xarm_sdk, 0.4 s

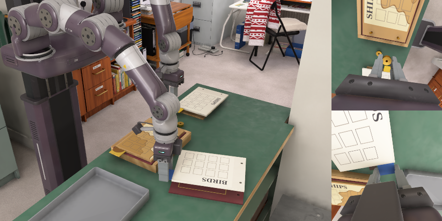R 592 -201 59, 0 1 -100, 35 -94 -1, 43. L 421 87 121, 1 0 -100, -100 0 -1, 24. Base. Camera 1049 -891 747, -48 72 -50, 84 55 -1
right.set_servo_cartesian([592.4, -201.2, 59.4, -179.6, -0.2, 20.5])
right.set_gripper_position(392)
left.set_servo_cartesian([420.6, 86.9, 121.3, -179.7, -0.3, -89.8])
left.set_gripper_position(218)
base.move(0.0, 0.0, 0.0)

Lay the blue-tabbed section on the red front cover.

right.set_servo_cartesian([592.2, -201.2, 19.4, -179.4, -0.5, 20.1])
right.set_gripper_position(301)
left.set_servo_cartesian([420.3, 86.8, 121.4, -179.7, -0.3, -89.8])
left.set_gripper_position(1)
base.move(0.1, -0.1, 0.0)
